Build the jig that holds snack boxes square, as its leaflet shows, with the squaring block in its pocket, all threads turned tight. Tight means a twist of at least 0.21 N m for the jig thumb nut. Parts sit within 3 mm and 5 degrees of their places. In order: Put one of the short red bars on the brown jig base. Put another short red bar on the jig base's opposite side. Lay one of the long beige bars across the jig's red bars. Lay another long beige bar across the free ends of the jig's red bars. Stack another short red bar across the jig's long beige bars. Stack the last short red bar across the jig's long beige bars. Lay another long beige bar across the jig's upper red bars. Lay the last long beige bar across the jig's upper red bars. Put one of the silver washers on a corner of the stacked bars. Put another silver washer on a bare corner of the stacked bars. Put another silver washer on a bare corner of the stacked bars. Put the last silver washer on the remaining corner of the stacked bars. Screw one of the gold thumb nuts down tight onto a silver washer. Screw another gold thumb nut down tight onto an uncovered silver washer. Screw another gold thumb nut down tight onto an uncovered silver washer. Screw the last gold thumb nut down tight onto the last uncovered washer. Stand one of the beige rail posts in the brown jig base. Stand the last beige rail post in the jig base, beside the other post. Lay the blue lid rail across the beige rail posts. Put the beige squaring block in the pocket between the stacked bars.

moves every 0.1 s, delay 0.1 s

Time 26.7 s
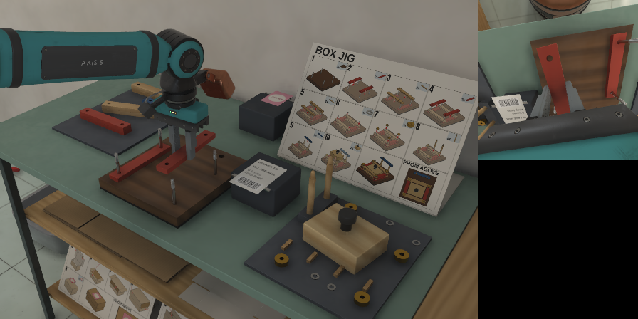C533 R469655491499600500417499556029

R505504494
hold
hold
R499499500
hold
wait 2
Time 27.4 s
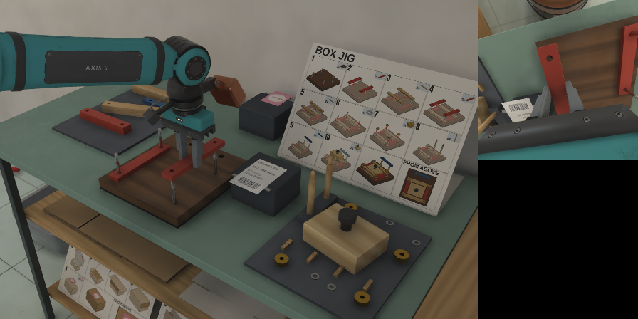C533 R471657489500600500420500559029

hold
R498499500
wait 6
R499500500
R499502500
R499504500
R499505500
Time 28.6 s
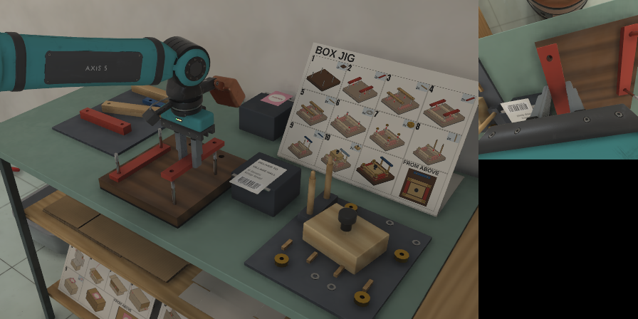C533 R471658489500600500420500559029

R499505499
R499505499
R499505499
R499505500
R499506500
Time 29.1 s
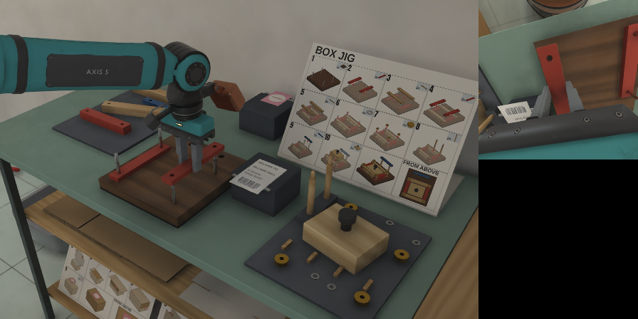C533 R471661489500600500420500559029

R499506500
R499506499
R499505499
R499505499
R499505500
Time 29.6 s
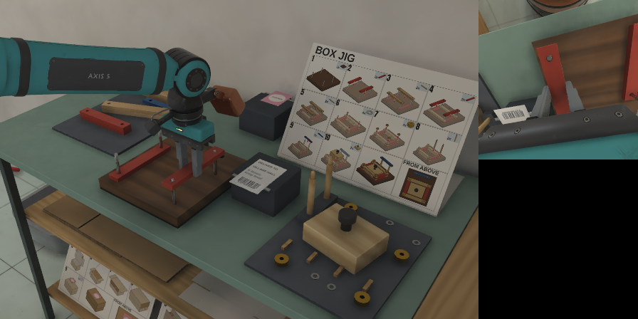C533 R471664489500600500420500559029

R499505500
R499505500
R499505499
R499506499
R499506499
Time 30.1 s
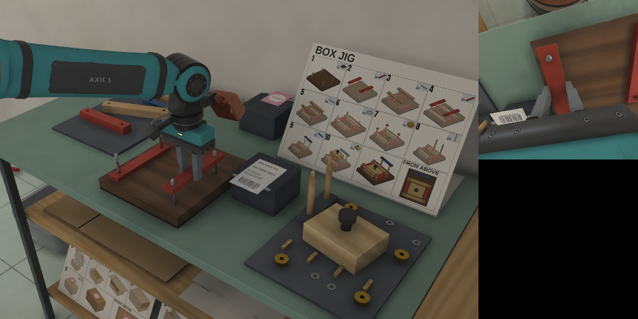C533 R471666489500600500420500559029

R499505499
R499505500
R499505500
R499505500
R499505499
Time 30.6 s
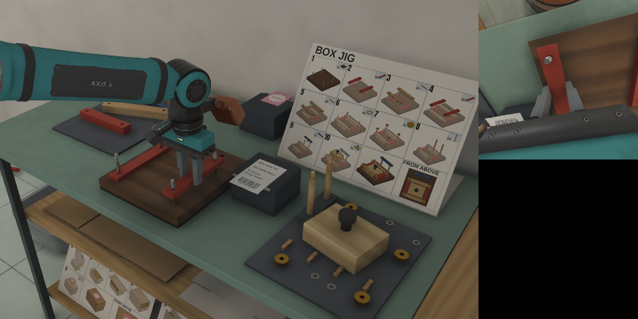C533 R471669489500600500420500559029

R499505499
R499506499
R499506500
R499506500
R499505500
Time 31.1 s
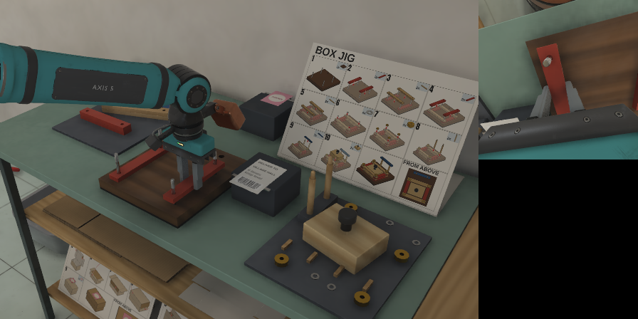C533 R471672489500600500420500559029

R500505499
R500505499
R499506499
R499505500
R499503500
